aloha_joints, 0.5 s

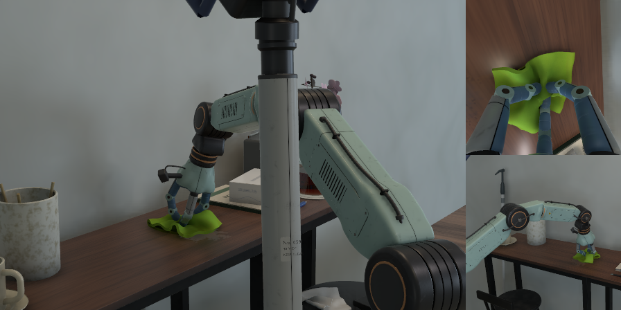R joints -21 45 53 10 59 18, 644 298 1018, 19 28 -94, 98 -7 18, 8, tips 0 -11 143, 11 6 143, -8 9 143. Torso joints 269. Camera -1041 400 1539, 97 -12 -22, -13 -99 -1
[-0.364, 0.786, 0.923, 0.177, 1.021, 0.322, 0.05, 0.000, -0.011, 0.143, 0.011, 0.006, 0.143, -0.008, 0.009, 0.143, 0.269]

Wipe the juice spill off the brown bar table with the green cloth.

[-0.406, 0.642, 1.210, 0.178, 0.874, 0.339, 0.00, 0.000, 0.004, 0.134, -0.010, -0.006, 0.128, 0.010, -0.006, 0.128, 0.269]
